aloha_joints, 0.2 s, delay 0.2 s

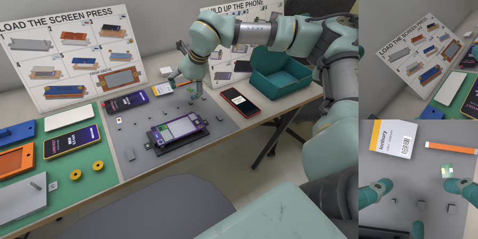R joints 99 56 -98 109 -126 88 -39, 540 -292 873, 33 4 -94, -35 -92 -16, 75, tips 0 -45 147, 39 23 146, -40 23 147. L joints 22 83 -20 126 -75 11 -115, 503 277 1047, 75 -66 -6, -66 -75 -1, 142, tips 0 82 147, 71 -41 147, -71 -41 147. Torso joints 251. Base. Head -27 49. Camera 94 -35 1284, 58 -30 -76, -45 -89 0
[0.381, 1.452, -0.341, 2.192, -1.303, 0.195, -2.011, 1.00, 0.000, 0.082, 0.147, 0.071, -0.041, 0.147, -0.071, -0.041, 0.147, 1.720, 0.984, -1.708, 1.907, -2.199, 1.538, -0.681, 0.52, 0.000, -0.045, 0.147, 0.039, 0.023, 0.146, -0.040, 0.023, 0.147, 0.251, 0.000, 0.000, 0.000, -0.471, 0.855]

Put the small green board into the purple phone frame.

[0.378, 1.453, -0.339, 2.193, -1.299, 0.194, -2.014, 1.00, 0.000, 0.082, 0.147, 0.071, -0.041, 0.147, -0.071, -0.041, 0.147, 1.655, 0.862, -1.691, 1.471, -2.051, 1.413, -1.059, 0.52, 0.000, -0.045, 0.147, 0.039, 0.022, 0.147, -0.040, 0.023, 0.147, 0.251, 0.000, 0.000, 0.000, -0.471, 0.855]
